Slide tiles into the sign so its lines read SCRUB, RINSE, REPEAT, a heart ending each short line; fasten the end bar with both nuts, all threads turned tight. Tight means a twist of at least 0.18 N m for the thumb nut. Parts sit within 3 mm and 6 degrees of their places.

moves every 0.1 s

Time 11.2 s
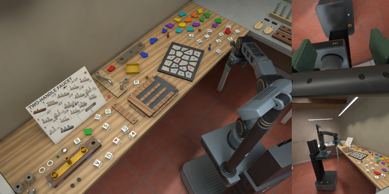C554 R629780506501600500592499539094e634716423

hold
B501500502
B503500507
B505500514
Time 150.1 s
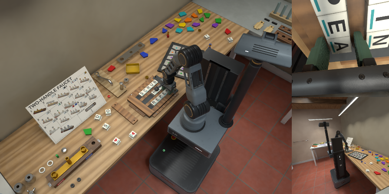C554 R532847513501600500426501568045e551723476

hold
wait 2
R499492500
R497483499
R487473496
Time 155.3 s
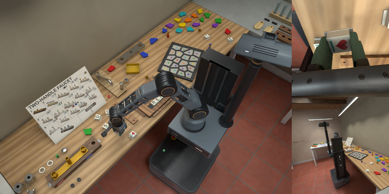C554 R455834431499600500417500556033e520732438

R530486553500502499500
R531494555500502499500
R531500556501502500500
R532501556501503500500
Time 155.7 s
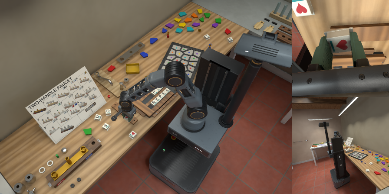C554 R468831454500600500419500558033e531724447

R532501557
R532500557501502499500
R531500556501502500500
R531501556501502500500
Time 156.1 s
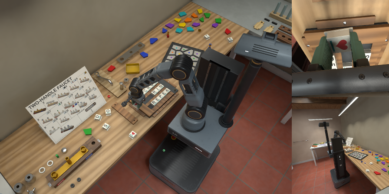C554 R482831477499600499421500561033e539721455

R532501556501502500500
R531501557501502499500
R531500557501502499500
R531500557500502500500
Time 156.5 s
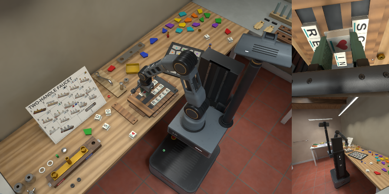C554 R496831501500600500423500563033e543721462

R532501557500502500500
R531501557501502499500
R531501557501502499500
R531503556501502500500
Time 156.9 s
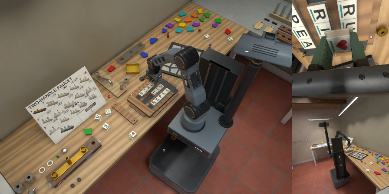C554 R510831524500600499425500566033e546723472

R528512551501502500500
R523520542501502499500
R515521529
R508517516
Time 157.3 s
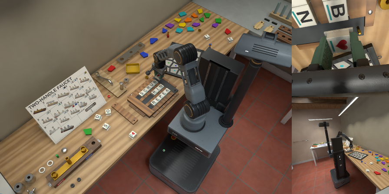C554 R518837539500600499426501567033e547729484

R503510507
hold
R500500500500501500500
hold
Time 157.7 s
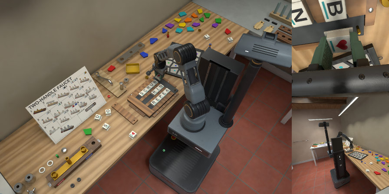C554 R519840540500600500427500568033e546730486

R500500500
R500502500
R500510500
R500518499
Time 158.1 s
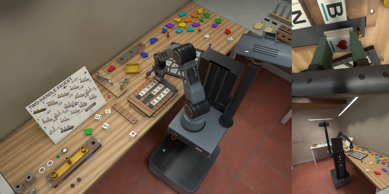C554 R519843540500600500427500568033e546731487

R500519499
R499514499
R498507497
R495502495
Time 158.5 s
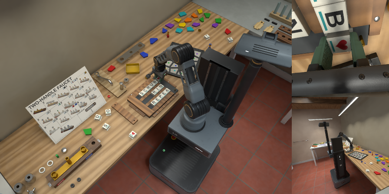C554 R519847540500600500427500568033e544733490

R490502489
R485501483
R484500482
R487500485499500500512
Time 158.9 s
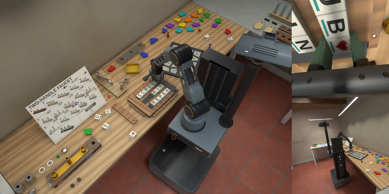C554 R513847533501600500427500568033e542732487

R492500491
hold
hold
hold
hold
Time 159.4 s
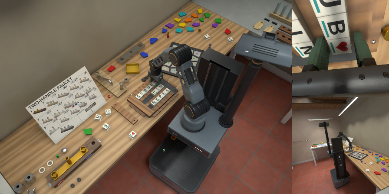C554 R511847532500600499427501568045e541732486

R500492500
R499483498
R491472490501499500500
R481468479500498500500
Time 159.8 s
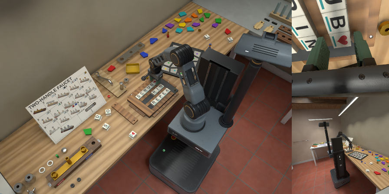C554 R511843531500600499427501568045e542729482

R470475467500497500500
R462487458500497500500
R457495453500497500500
R456499451499497500500
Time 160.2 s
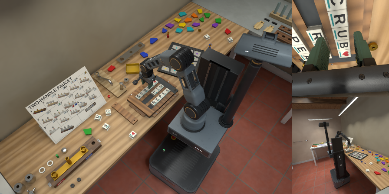C554 R495833514501600500424500564045e540725471

R456501451499497500500
R456501452499497501500
R456501451500497501500
R456500451500497500500
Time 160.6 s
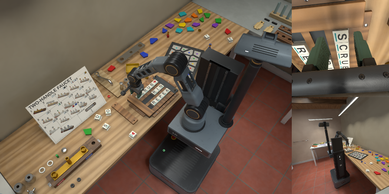C554 R476833494500600500421500561045e532726464

R455500452499496500500
R455501452499496501500
R455501452499497501500
R455500451499497500500
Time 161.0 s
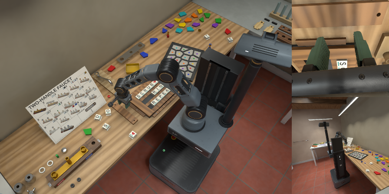C554 R457833474501600500418500557045e522731457

R455500451500497500500
R456501452500497501500
R459503455499497501500
R463506461
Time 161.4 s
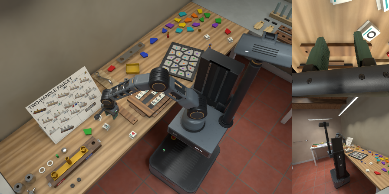C554 R441833456500600500416500554045e511739449

R473510472500498501500
R485512485
R494508494
R498503499499500500500
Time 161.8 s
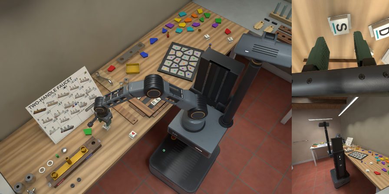C554 R431838446500600500414500552045e505746445

hold
hold
R500512500
R500524500500501500500
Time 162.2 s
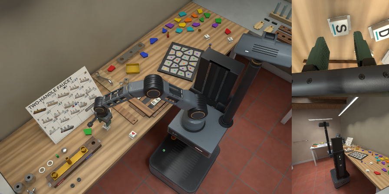C554 R431839446500600500414500552045e505746446

R500528500
R500523500500500500493
R500515500
R500508500
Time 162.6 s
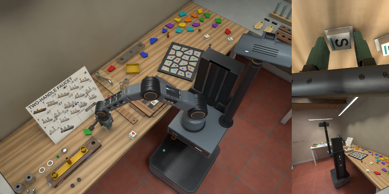C554 R431849446500600500415501552045e501751446

R500503500
hold
hold
R500500500500500500484
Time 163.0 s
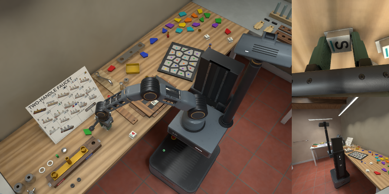C554 R431850446500600500415500552038e501751446

hold
hold
hold
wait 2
R500492500
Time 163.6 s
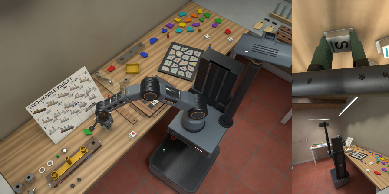C554 R431850446500600500415501552033e501751446

R501482501
R508469507500501500500
R518461516500502500500
R531464528500503500500
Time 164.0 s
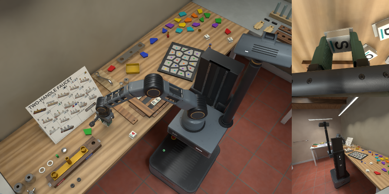C554 R434838449500600500415500553033e507743447

R541474536
R547487542501502499500
R550496544501503499500
R551500544500503500500
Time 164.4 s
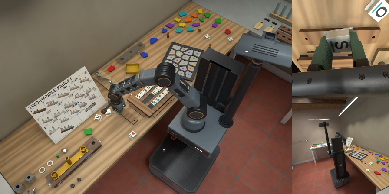C554 R453831466500600500417500556033e521731453

R551500544500503500500
R550500544501503499500
R550501544501503499500
R550501545
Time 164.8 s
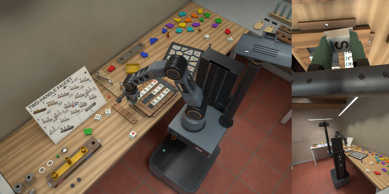C554 R472831482500600500420500559033e534724459

R550501545500502500500
R550501544500503500500
R550500545501503499500
R550500545501503499500
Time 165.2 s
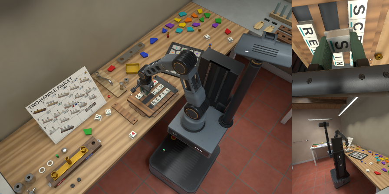C554 R494831500499600499422500562033e544721464

R549501545501503499500
R550502545501503499500
R549503544500503499500
R544511540500502500500
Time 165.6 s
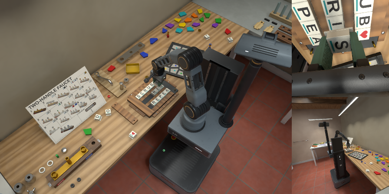C554 R518831521500600499425500566033e551721470

R537520534501502500500
R525521524
R514517513501501499500
R505510505
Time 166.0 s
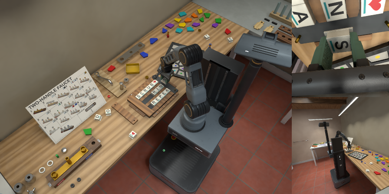C554 R529839531500600500426500567033e552725479

R501504502
hold
hold
R500510500
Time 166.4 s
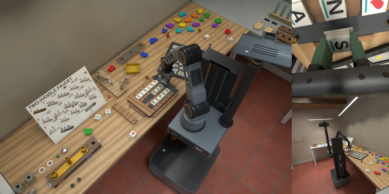C554 R530840531500600500426500568033e552725480

R500519500
R500519499
R499513499
R497506497
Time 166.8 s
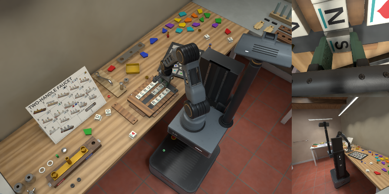C554 R529847531500600500426500568033e550728484

R495502495
R490501489
R487500484
R486500483
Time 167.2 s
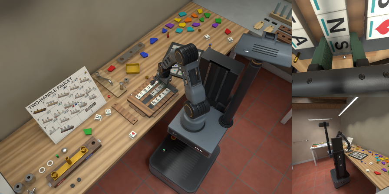C554 R525847526500600501426500568033e548728483

R487500486499501500512
R492500491
hold
hold
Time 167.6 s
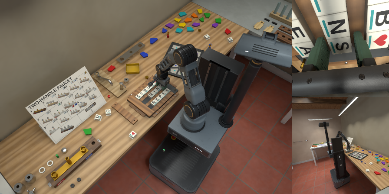C554 R522847523500600500427500568045e546727481

hold
hold
R500491500
R500482503
R501472515500501500500
